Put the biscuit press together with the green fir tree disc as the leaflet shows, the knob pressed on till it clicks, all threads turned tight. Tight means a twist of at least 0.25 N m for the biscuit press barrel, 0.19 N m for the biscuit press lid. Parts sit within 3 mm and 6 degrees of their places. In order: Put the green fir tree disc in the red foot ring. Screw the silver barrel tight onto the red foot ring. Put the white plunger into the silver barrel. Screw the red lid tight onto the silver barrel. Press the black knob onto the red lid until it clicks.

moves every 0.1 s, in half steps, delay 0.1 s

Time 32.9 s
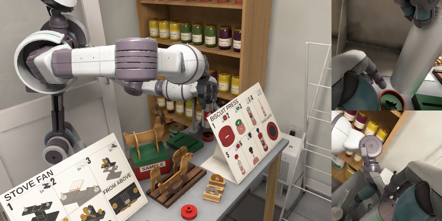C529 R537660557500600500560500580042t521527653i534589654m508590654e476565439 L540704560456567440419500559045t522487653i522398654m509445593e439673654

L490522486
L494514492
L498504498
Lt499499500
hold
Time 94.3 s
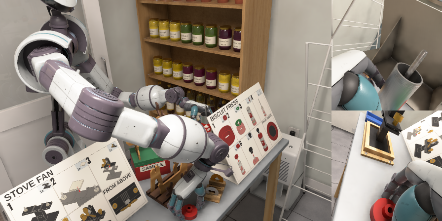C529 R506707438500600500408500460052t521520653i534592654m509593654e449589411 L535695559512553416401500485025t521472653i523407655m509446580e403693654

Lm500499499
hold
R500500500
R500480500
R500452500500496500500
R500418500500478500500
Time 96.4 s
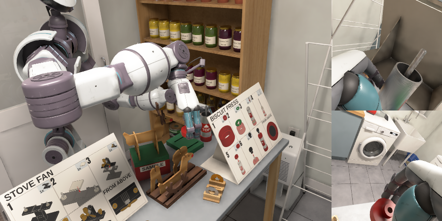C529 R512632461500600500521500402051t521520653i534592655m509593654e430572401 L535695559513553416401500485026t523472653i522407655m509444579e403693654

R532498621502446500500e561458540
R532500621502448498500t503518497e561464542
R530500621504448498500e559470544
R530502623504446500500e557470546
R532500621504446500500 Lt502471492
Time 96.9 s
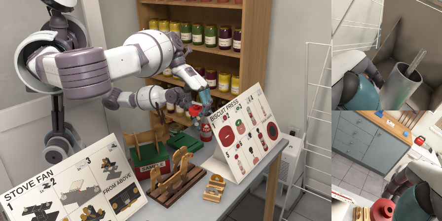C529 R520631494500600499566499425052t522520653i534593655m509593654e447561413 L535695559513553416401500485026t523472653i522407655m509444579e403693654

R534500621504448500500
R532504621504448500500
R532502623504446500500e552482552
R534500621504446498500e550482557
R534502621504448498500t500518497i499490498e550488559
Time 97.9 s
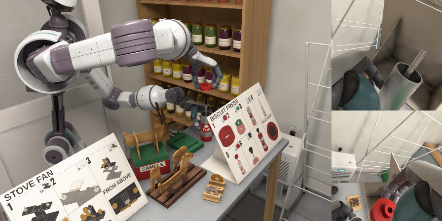C529 R536638555499600497598501520051t521520653i534592655m509593654e475554443 L535695559513553416401500485026t522472653i522407655m509444579e403693654

R502582504506468500500e502548484
R500566498506482500500e502540492
R500556500504494500500e504532496
R500530500
hold
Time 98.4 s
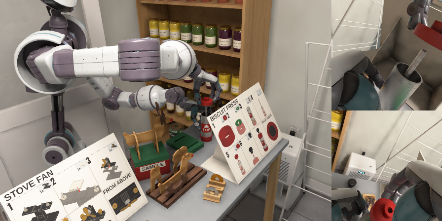C529 R537657557500600500592500540051t521520653i534592655m509593654e478566442 L535695559513553416401500485026t522472653i522407655m509444579e403693654

hold
hold
R498510500
R498520502
R498522502
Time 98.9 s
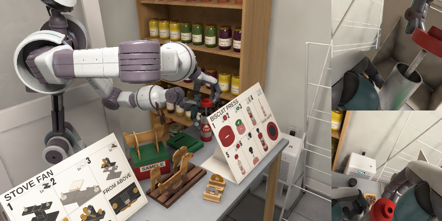C529 R536659557500600500592500540051t521520653i534592655m509593654e478568442 L535695559513553416401500485026t522472653i522407655m509444579e403693654

R500520502
R500520500
R500518500
R498510500
R498504500
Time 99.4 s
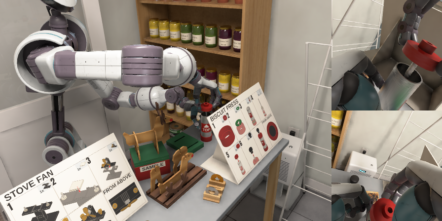C529 R536664557500600500592500540051t521520653i534592655m509593654e479570442 L535695559513553416401500485026t522472653i522407655m509444579e403693654

hold
hold
R500508500
R500516500
R500520500
R500518500
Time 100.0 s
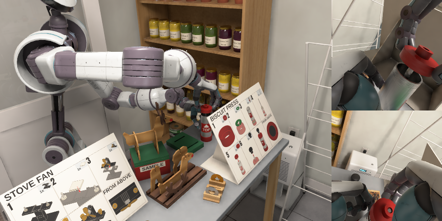C529 R536667557500600500592500540051t521520653i534592655m509593654e479572442 L535695559513553416401500485026t522472653i522407655m509444579e403693654

R500518500t502519497m500490497
R500516500
R500510500
hold
hold
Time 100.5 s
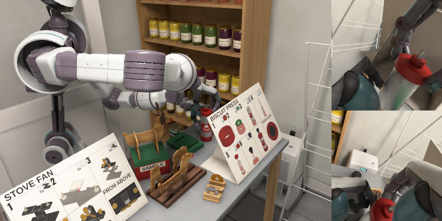C529 R536670557500600500592500540051t521520653i534592654m509592654e480574443 L535695559513553416401500485026t522472653i522407655m509444579e403693654

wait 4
R500502500
R500504502
R498504500
hold
hold
R500500498
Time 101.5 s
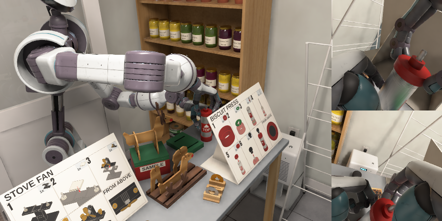C529 R536671557500600500592500540051t521520653i534592654m509592654e480575443 L535695559513553416401500485026t522472653i522407655m509444579e403693654

R502500498
R502500500
R500500502
R500502504
R500502502 Lt502471492
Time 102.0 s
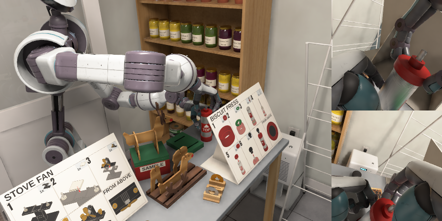C529 R536671557500600500592500540051t521520653i534592654m509592654e480575443 L535695559513553416401500485026t522472653i522407655m509444579e403693654

R498502498
R498502498
R500504500
hold
R500502500
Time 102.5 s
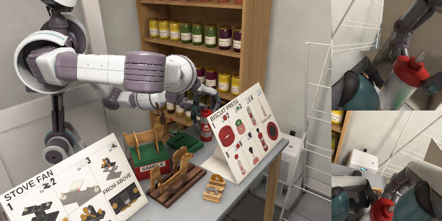C529 R536672557500600500592500540051t522520653i534592654m509592654e480575443 L535695559513553416401500485026t521472653i522407655m509444579e403693654

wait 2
R500502500500518500500t503527495i499487498m499487497e508498512
R500502500500542500500t503530494i498486497m499486496
R500502500498572500500t503531494i498485497m499485496
R500502500498596500500e546514575
R502502502498606500500
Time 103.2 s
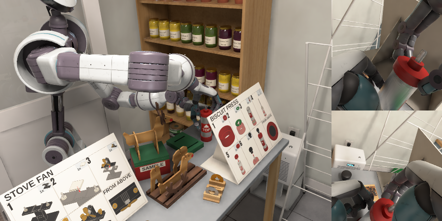C529 R536672557500600501599500511051t522520653i534592654m508592654e484577448 L535695559512553416401500485026t521472653i522407655m509444579e403693654

R502504502496608500500
R502502502496608500500e545526603
R500502502496608500500e539522599
R500504502496608502500e533484605
R500504500496608502500e527448609
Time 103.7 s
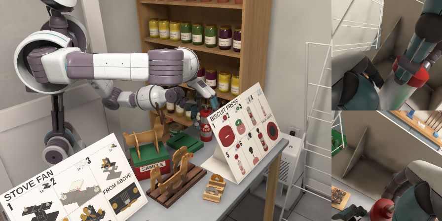C529 R536672557500600502554501416050t521520653i534591654m508592654e497581477 L535695559512553416401500485026t521472653i522407655m509444579e403693654

R502502500496610502500e519444599
R502502502498610502500e514482572
R504502500498608502500e510498550
R504502498498608502500e507508530
R504502500500608500500
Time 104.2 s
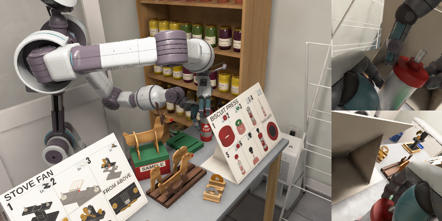C529 R536672557500600501467501406050t520520653i534591654m508592654e500574492 L535695559512553416401500485026t521472653i522407655m509444579e403693654

R502502500500608502500 L500500500
R504504498500608502500e495530464
R504504498502608500500
R502504498502610500500
R502504498502610500500t505531493
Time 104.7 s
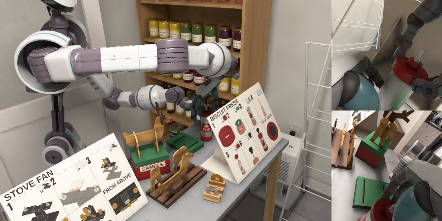C529 R536672557501600499402500478050t520520653i534591654m508592654e499580486 L535695559512553416401500485026t521471653i522407655m509444579e403693654

R504504498502608500500
R504504496504608500500
R502504496504610500500
R502504496504606498500
R502502496504582498500
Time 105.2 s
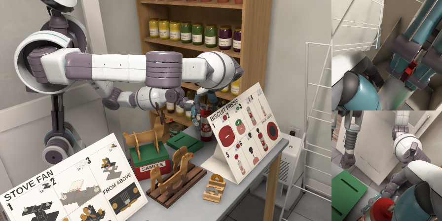C529 R536672558499600499438501578050t522521653i534592654m508592654e489581457 L535695559512553416401500485026t521471653i522407655m509444579e403693654

R502502496504556498500
R502504498502530500500
hold
hold
R500502498t502531493i498484497
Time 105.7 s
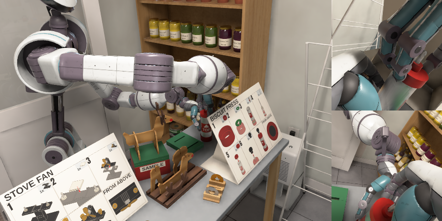C529 R536672557499600500469500595050t523521653i534592654m508592654e485579451 L535695559512553416401500485026t521472653i522407655m509444579e403693654

Rt501523496i499488498m500489497
Rt500508499i500496499m500496499
Rt500499500i500501500m500501500
hold
Rt500499500
Ri500501500m500500499
R502502500500494500500t500497500i500503500m500502500
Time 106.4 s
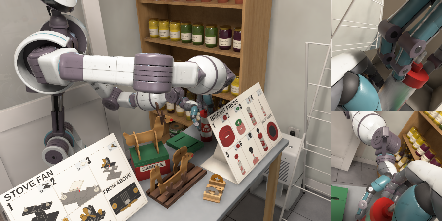C529 R536672557500600500469500595055t522519653i534594655m508594654e485579450 L535695559512553416401500485026t521472653i522407655m509444579e403693654

R502502500500476500500t500494500i500507500m500507500
R500502500500452500500i499508500m501508501
R500502500498426500500t499498500i499505500
R502502502498404500500i500501500m501502500
R502500504498394500500e543508605
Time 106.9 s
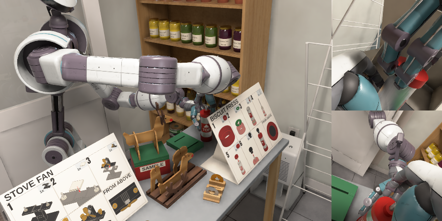C529 R536673557500600501438500579068t522513653i533602655m509602655e489583457 L535695559513553416401500485026t521472653i522407655m509444579e403693654

R500500504498394500500m500499500
R500498504496394500500
R498502502496392500500
R498500502496392500500e520480581
R500500502496394498500
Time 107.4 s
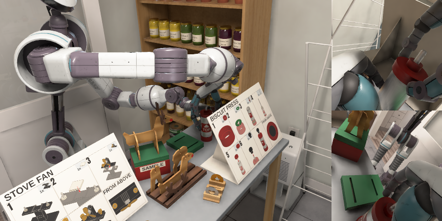C529 R536673557500600502400500491066t521514653i534602655m509602655e498584482 L535695559513553416401500485026t521471653i522407655m509444579e403693654

R500500502496394498500
R500498500496394498500
R500498500496394498500e501460520
R498498500498392498500
R498500500498392498500
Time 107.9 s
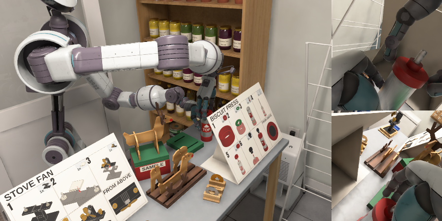C529 R537673557499600501454501411066t521514653i534602655m509602655e500577492 L535695559513553416401500485026t521472653i522407655m509444579e403693654

R498500500498394498500e489454476
R498498502500394498500
R498498500502394498500
R498500500502392498500e476460435
R498500500502392498500
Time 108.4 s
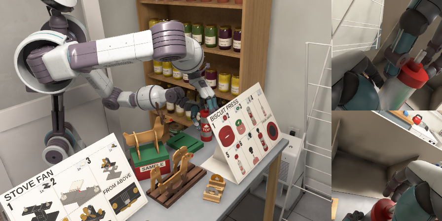C529 R536673557499600500550500413066t521514653i534602655m509602655e497566484 L535695559513553416401500485026t521472653i522407655m509444579e403693654

R498498500502394500500
R496500498502394500500e461478405
R498498500504394500500
R496498500504396500500
R498498500506418500500e461514417
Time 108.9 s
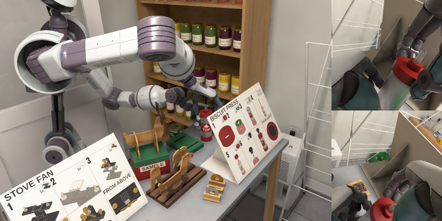C529 R536673557499600498600501505066t521514653i534602655m509601655e486558458 L535695559513553416401500485026t521472653i522407655m509444579e403693654

R500498498506444500500e470534431
R500500500504472500500
R500498500504490500500
Lt504472492
hold
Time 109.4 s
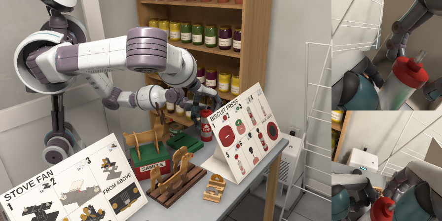C529 R536673557500600499591500540066t521514653i534602655m509601655e482562450 L535695559513553416401500485026t521472653i522407655m509444579e403693654

R500500500t500502500i500498500m500498500
Rt500505500i500495500m500495500
Rm500495500
Rt500504500i500495500m500495500
Rt500504500i500495500m500495500
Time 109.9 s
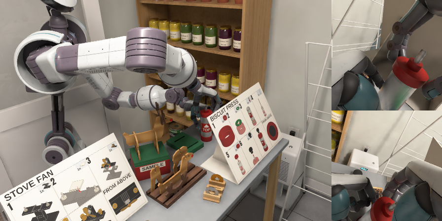C529 R536673557500600500591500540058t522518653i534597655m509597655e482562449 L535695559513553416401500485026t521472653i522407655m509444579e403693654

Rt500504500i500495500m500495500
Rt500499500i500499500m500499500
Rt500510498i499495499m500495498
Rt501522496i499490498m500491497
Rt502531494i498486498m499486496
R500500500500504500500t502529494e500510498
R500500500500524500500t503530494i498484497m499485496e506536496
R500500500500548500500i499484497e514544510
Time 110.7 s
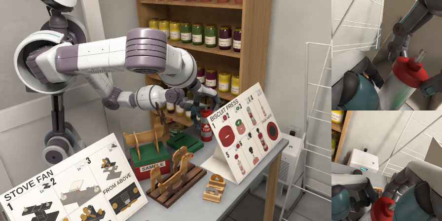C529 R536673557500600500593500537051t521522653i533594655m508593654e482565449 L535695559513553416401500485026t522472653i522407655m509444579e403693654

R500502500498576500500
R502500502498596500500
R500504504498604500500e549518593
R502500504496608500500
R500500502496608500500e543516605
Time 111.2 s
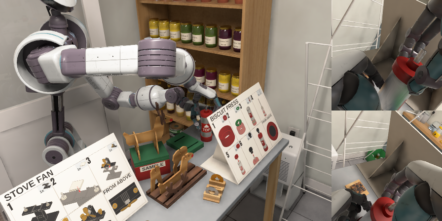C529 R536673557500600502591501459051t521521653i534593654m509593654e492573466 L535695559512553416401500485026t522471653i522407655m509444579e403693654

R500502502496606500500e537514599
R502502502496606500500
R502502500496608502500e523512583
R502502500496608502500e516490580
R502500500496608502500e512486570
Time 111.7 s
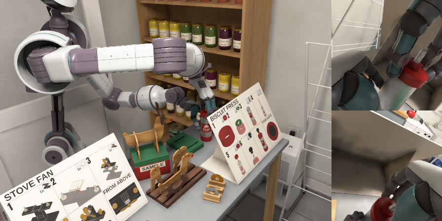C529 R536673557500600502514502401051t521521653i534593654m508592654e499575487 L535695559513553416401500485025t522471653i522407655m509444579e403693654

R502502500496608502500e507500548
R502500500498606500500
R502502498500606502500
R502502498500608502500e499532480
R502502498500608502500
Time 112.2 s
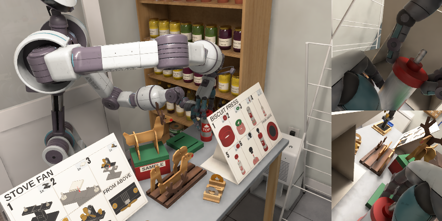C529 R536673557500600500424500435051t521521653i534593654m508593654e500580491 L535695559512553416401500485025t522471653i522407655m509444579e403693654

R502502500500608500500
R502502498502608500500
R502502498502608500500
R502502496502608500500
R500502498504608500500
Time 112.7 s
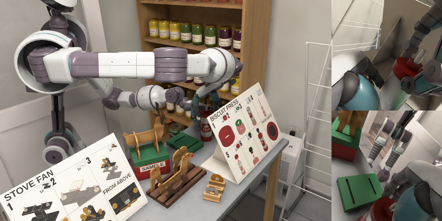C529 R536673557500600498404501530051t521521653i534593654m508593654e495585472 L535695559513553416401500485025t522471653i522407655m509444579e403693655

R500502498504608498500
R502500496504602498500
R500500496504582500500
R500500498504556500500
R500500500504530498500
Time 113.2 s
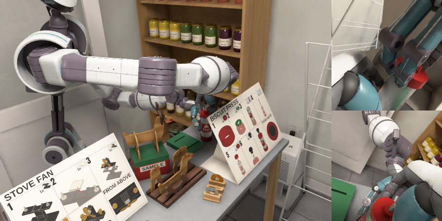C529 R536673557499600499457501590051t521521653i534593654m508593654e487583453 L535695559513553416401500485026t522471653i522407655m509444579e403693654

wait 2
R500500500500500500500
hold
Rt503523496i498489498m500489498
Rt501508499i499496499m500496499
Rt500499500i500501500m500501500
hold
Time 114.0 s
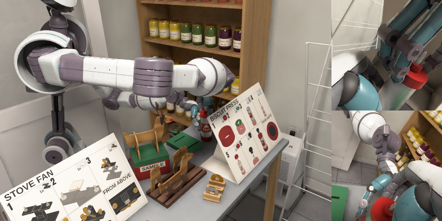C529 R536673557500600500469500595053t521520653i533594654m509594654e485582450 L535695559513553416401500485026t522472653i522407655m509444579e403693654

Rt500499500
R500502500500498500500i500501500m500501500
R500502500500494500500t500498500i500503500m500503500
R500500500500476500500t500494500i500507500m500507500
R502500500500452500500i500507500m500507500
R502502502498426500500t501497500i500504500m500504500e534514567
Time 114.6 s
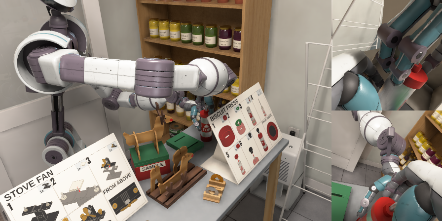C529 R536673557500600501452499588065t521515653i534601654m509601655e487584453 L535695559513553416401500485026t522471653i522407655m509444579e403693654

R502502502498404500500i500501500
R502500504498394500500i500499500
R498502502498394500500t500501500
R500498502496394500500e533492599
R500498500496392500500
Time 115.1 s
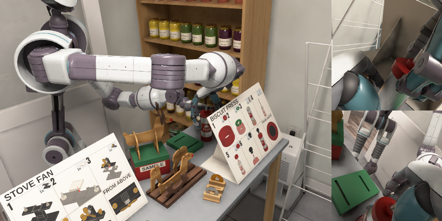C529 R536674557500600502401500511066t521514653i534602654m509602655e497586477 L535695559513553416401500485026t522471653i522407655m509444579e403693654

R500500502496392500500
R500500502496394498500e514476568
R500500500496394498500
R500498500496394498500
R498500500496394498500e503462520
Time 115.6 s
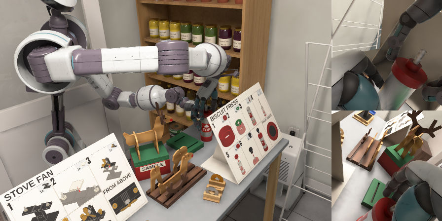C529 R536674557500600502437501422066t521515653i534601654m509602655e500580491 L535695559513553416401500485026t522471653i522407655m509444579e403693654

R498500500498392498500
R500498500498392498500
R500498500498394498500
R498498500500394498500e487452462
R498498500500394498500
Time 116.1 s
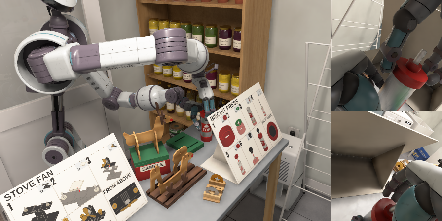C529 R536674557499600500522500402066t521515653i534601654m509602655e499572489 L535695559513553416401500485026t522472653i522407655m509444579e403693654

R498498500500392498500
R498500498502392500500e470466421
R498500498502394500500
R498498498504394500500
R496502498504392500500e455484401
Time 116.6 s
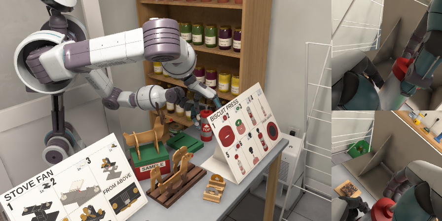C529 R537674557499600499597500476066t521515653i534601654m509602655e490561467 L535695559513553416401500485026t522472653i522407655m509444579e403693654

R496500498504396500500
R498496500504418500500e462514419
R500498500504444500500e472538431
R500500498504472500500
hold
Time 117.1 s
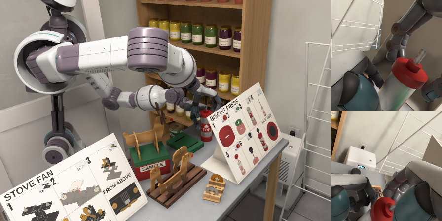C529 R536674557500600499592500540066t521515653i534601654m509602655e483563450 L535695559513553416401500485026t522472653i522407655m509444579e403693654

hold
hold
Rt500502500i500498500m501498500
Rt500505500i500495500m501495500
Ri500495500m500495500
Rt500504500i500495500m500495500
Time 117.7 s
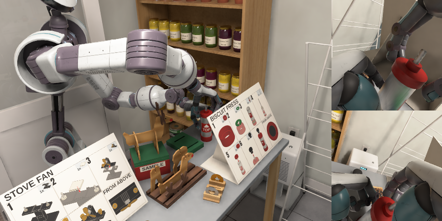C529 R536674557500600500592500540060t521517653i534598654m509599655e482563449 L535695559513553416401500485026t522472653i522407655m509444579e403693654

Rt500504500i500495500m500495500
Rt500504500i500495500m500495500
Rt500499500i500501500m500495500
R500500500t500509499i499496500m500496499
Rt501521496i499490498m499491497
Rt502531494i499485498m499487496 Lt502472492i504530492
R500500500500502500500e500510496
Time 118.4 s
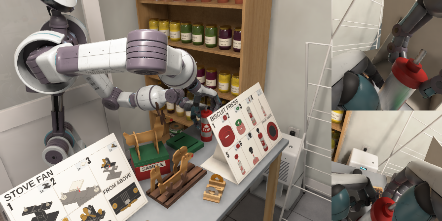C529 R536674557500600500592500540051t521522653i534594654m509593654e482563449 L535695559513553416401500485026t522472653i522407655m509444579e403693654

R500500500500522500500t503530493i498484497m500485496e504536494
R500500500500548500500
R500500500500576500500
R502502504498596500500
R502502504498606500500
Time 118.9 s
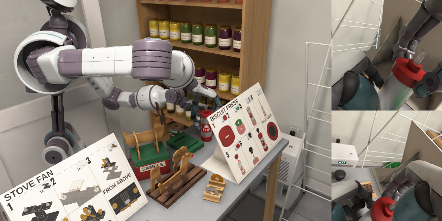C529 R536674557500600501600500498050t521522653i534593655m509593654e485570452 L535695559513553416401500485026t521472653i522407655m509444579e403693654

R502500504496608500500
R500500502496606500500e541510605
R500502500496606500500
R502500502496608500500e529524587
R500504502496608502500e525502589
